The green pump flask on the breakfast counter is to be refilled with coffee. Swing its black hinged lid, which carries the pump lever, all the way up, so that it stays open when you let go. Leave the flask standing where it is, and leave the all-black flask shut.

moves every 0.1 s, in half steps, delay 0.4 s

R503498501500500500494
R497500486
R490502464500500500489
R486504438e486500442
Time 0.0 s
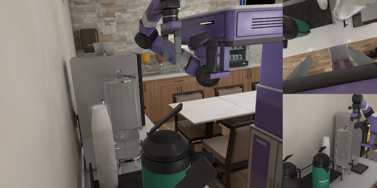C516 R530529476500600500473500596110e507503547

R485506415499502503494e480506414
R491510401e482506401
R501512398500504504494e491502401
R508512399498506505500e498502400
R516514401499506507494e503510397
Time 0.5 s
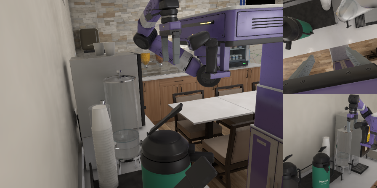C516 R527530463500600500474500596092e504503534

R523518402497506508500e510510398
R527520405498508510494e517506403
R531524407498512510500e524502407
R533530408498514513494e528506411
R533536413497514515500e534504414
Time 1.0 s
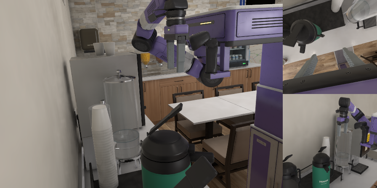C516 R530535436495600501478498598080e504505506

R534540417497516515500
R531548421498518517500
R527558427499520519500
R519570436498522522500
R507578449496524522500e529530438
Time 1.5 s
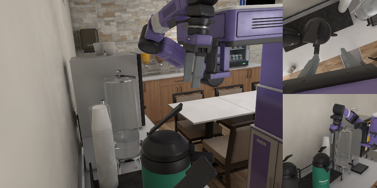C516 R538544411484599502492497600068e513505481

R499578462498522522500e515552443
R491572478499520519500e510550454
R487558489498518517500e508532471
R489540497498514514500
R492522502499508507500
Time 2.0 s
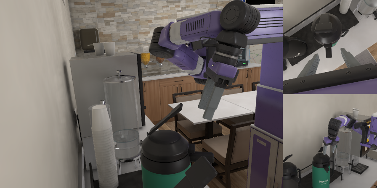C516 R541564394466594507513497599068e522513462

R496506502499502503500
hold
hold
hold
hold
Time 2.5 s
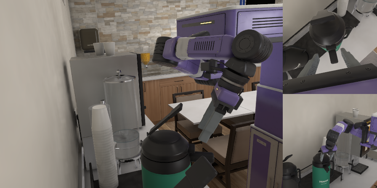C516 R539574392457590511524500597068e523518458

hold
R501494506
hold
hold
hold
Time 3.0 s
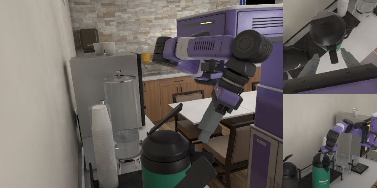C516 R539574392457590511524500597068e523518458

R496516509
R487536514500500500496
R481548515
R480550513500502500491
R483540511
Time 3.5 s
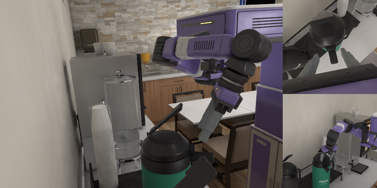C516 R539575393457590511524500597068e522518458

R489528508497500499496
R494516505
R497504504500500500500
R499498503
hold
